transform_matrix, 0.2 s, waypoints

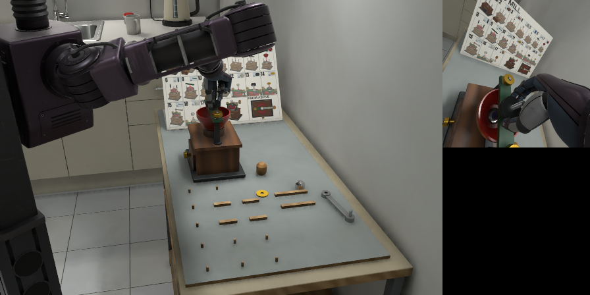R 475 -86 211, -1 0 -100, 92 40 -1, 35, tips 12 14 105, 20 61 106, 6 61 105, -8 34 51, -17 33 46. Base. Camera -318 -889 656, 63 62 -46, 70 -72 0
matrix: -0.402 0.916 -0.010 0.475 0.916 0.402 -0.003 -0.086 0.001 -0.011 -1.000 0.211; gripper: 0.035; thumb: 0.012 0.014 0.105; index: 0.020 0.061 0.106; middle: 0.006 0.061 0.105; ring: -0.008 0.034 0.051; little: -0.017 0.033 0.046
base: 0.000 0.000 0.000

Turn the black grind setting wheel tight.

matrix: 0.118 0.993 -0.008 0.475 0.993 -0.118 -0.006 -0.085 -0.006 -0.007 -1.000 0.211; gripper: 0.020; thumb: 0.017 0.032 0.102; index: 0.019 0.051 0.104; middle: 0.005 0.051 0.103; ring: -0.008 0.034 0.049; little: -0.017 0.033 0.045
